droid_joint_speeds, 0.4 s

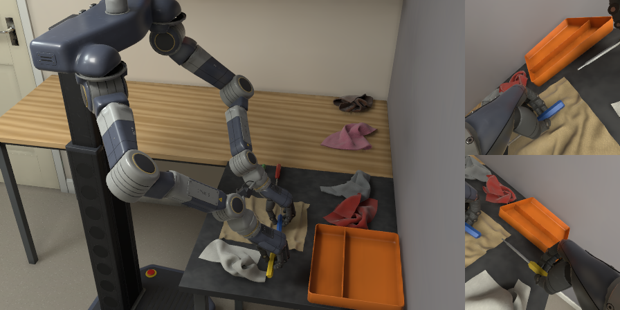R joints 48 72 -127 79 30 -21 69, 540 -211 79, 2 8 -100, 98 21 3, 12, tips 15 32 124, 20 60 125, 3 58 125, -12 56 122, -27 56 109. L joints 13 47 -101 67 7 -60 91, 514 8 33, 4 1 -100, -100 -8 -4, 13, tips 15 -32 124, 20 -60 125, 4 -60 125, -13 -58 121, -27 -57 110. Torso joints 706. Base. Camera 761 -1295 1129, -25 81 -54, 96 29 -1

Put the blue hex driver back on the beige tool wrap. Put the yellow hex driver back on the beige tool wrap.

[0.00, 0.00, 0.00, 0.00, 0.00, 0.00, 0.00, 1.00, 0.000, 0.000, 0.000, 0.000, 0.000, 0.000, 0.000, 0.000, 0.000, 0.000, 0.000, 0.000, 0.000, 0.000, 0.000, 0.01, 0.01, -0.02, -0.02, 0.04, 0.12, -0.10, 1.00, 0.000, 0.000, 0.000, 0.000, 0.000, 0.000, 0.000, 0.000, 0.000, 0.000, 0.000, 0.000, 0.000, 0.000, 0.000, 0.000, 0.000, 0.000, 0.000]
